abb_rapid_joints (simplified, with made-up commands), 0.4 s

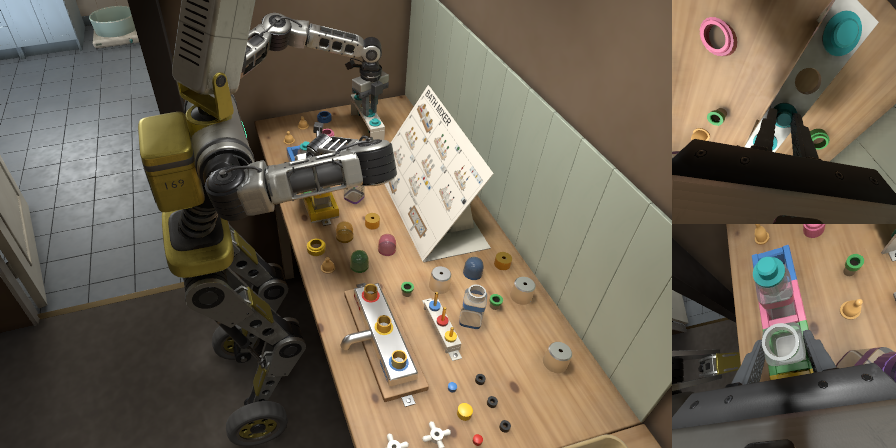R joints 100 13 -117 119 -113 29 30, 297 107 87, 1 60 -80, 100 -2 0, 52. L joints 101 42 -119 64 108 -75 -55, 552 343 98, 0 0 -100, 95 31 0, 21. Torso joints 407. Base. Camera 24 -1117 1076, 19 70 -69, 96 -29 -3
T_ROB_R: MoveAbsJ [100.2,13.0,-117.4,119.2,-113.2,28.7,30.1], v10, fine, tool0;
T_ROB_R: g_MoveTo 52.2;
T_ROB_L: MoveAbsJ [101.4,41.9,-119.5,63.9,107.7,-74.8,-54.8], v10, fine, tool0;
T_ROB_L: g_MoveTo 21.3;
Set_torso [406.9];
Set_base [0.0,0.0,0.0];

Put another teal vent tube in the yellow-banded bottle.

T_ROB_R: MoveAbsJ [100.4,13.1,-117.1,119.5,-113.0,29.0,30.1], v10, fine, tool0;
T_ROB_R: g_MoveTo 62.3;
T_ROB_L: MoveAbsJ [101.6,41.9,-119.4,63.9,107.7,-75.0,-54.8], v10, fine, tool0;
T_ROB_L: g_MoveTo 17.0;
Set_base [-0.2,-0.1,0.0];
